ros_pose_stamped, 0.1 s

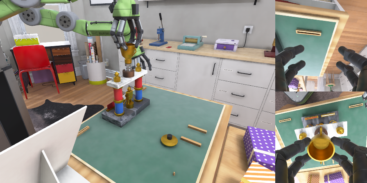R 592 -110 311, 0 -1 -100, 70 72 0, 38, tips 19 -27 146, 18 27 146, -18 27 146, -18 -27 146. L 670 151 113, 38 -20 -90, 48 88 0, 68, tips 18 42 146, 18 -42 146, -18 -42 147, -18 42 146. Base. Camera 621 -734 424, 1 90 -45, 100 -2 -1
right_pose: {position: {x: 0.5919, y: -0.1099, z: 0.3113}, orientation: {x: 0.375, y: 0.927, z: -0.003, w: 0.001}}
right_gripper: {position: 0.0381}
right_thumb: {thumb_x: 0.0186, thumb_y: -0.0271, thumb_z: 0.1459}
right_index: {index_x: 0.0184, index_y: 0.0270, index_z: 0.1460}
right_middle: {middle_x: -0.0184, middle_y: 0.0272, middle_z: 0.1459}
right_ring: {ring_x: -0.0184, ring_y: -0.0273, ring_z: 0.1463}
left_pose: {position: {x: 0.6696, y: 0.1512, z: 0.1130}, orientation: {x: 0.240, y: 0.945, z: -0.053, w: 0.216}}
left_gripper: {position: 0.0678}
left_thumb: {thumb_x: 0.0180, thumb_y: 0.0418, thumb_z: 0.1463}
left_index: {index_x: 0.0184, index_y: -0.0419, index_z: 0.1462}
left_middle: {middle_x: -0.0184, middle_y: -0.0419, middle_z: 0.1466}
left_ring: {ring_x: -0.0184, ring_y: 0.0417, ring_z: 0.1465}
base: {forward: 0.0000, left: 0.0000, turn_left: 0.000}

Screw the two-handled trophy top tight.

right_pose: {position: {x: 0.5917, y: -0.1097, z: 0.3119}, orientation: {x: 0.592, y: 0.806, z: -0.001, w: -0.001}}
right_gripper: {position: 0.0231}
right_thumb: {thumb_x: 0.0181, thumb_y: -0.0161, thumb_z: 0.1428}
right_index: {index_x: 0.0184, index_y: 0.0114, index_z: 0.1415}
right_middle: {middle_x: -0.0184, middle_y: 0.0116, middle_z: 0.1413}
right_ring: {ring_x: -0.0184, ring_y: -0.0104, ring_z: 0.1415}
left_pose: {position: {x: 0.6693, y: 0.1512, z: 0.1131}, orientation: {x: 0.240, y: 0.945, z: -0.053, w: 0.215}}
left_thumb: {thumb_x: 0.0180, thumb_y: 0.0420, thumb_z: 0.1463}
left_index: {index_x: 0.0184, index_y: -0.0424, index_z: 0.1462}
left_ring: {ring_x: -0.0184, ring_y: 0.0421, ring_z: 0.1465}
